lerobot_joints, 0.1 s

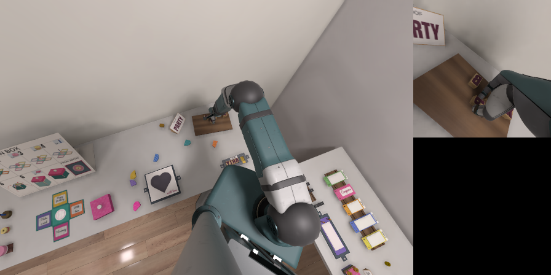R joints -46 78 81 1 3, 432 416 31, -22 -18 -96, 70 66 -28, 6, tips 15 31 124, 16 61 125, 7 43 72. Torso joints 859. Base. Head 31 69. Camera -12 202 984, 31 18 -93, 51 -86 0
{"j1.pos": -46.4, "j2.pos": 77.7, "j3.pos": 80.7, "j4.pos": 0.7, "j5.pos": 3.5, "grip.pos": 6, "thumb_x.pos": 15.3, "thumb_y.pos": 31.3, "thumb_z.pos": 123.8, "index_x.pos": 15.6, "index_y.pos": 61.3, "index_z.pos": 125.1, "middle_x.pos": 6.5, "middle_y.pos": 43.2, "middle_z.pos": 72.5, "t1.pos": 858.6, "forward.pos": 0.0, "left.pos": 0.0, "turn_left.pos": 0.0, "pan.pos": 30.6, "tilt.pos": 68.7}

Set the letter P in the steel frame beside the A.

{"j1.pos": -46.4, "j2.pos": 76.8, "j3.pos": 81.5, "j4.pos": 0.9, "j5.pos": 3.5, "grip.pos": 0, "thumb_x.pos": 15.5, "thumb_y.pos": 40.1, "thumb_z.pos": 121.3, "index_x.pos": 16.5, "index_y.pos": 52.5, "index_z.pos": 122.5, "middle_x.pos": 6.5, "middle_y.pos": 43.2, "middle_z.pos": 69.4, "t1.pos": 858.7, "forward.pos": 0.2, "left.pos": 0.0, "turn_left.pos": 0.0, "pan.pos": 30.6, "tilt.pos": 68.7}
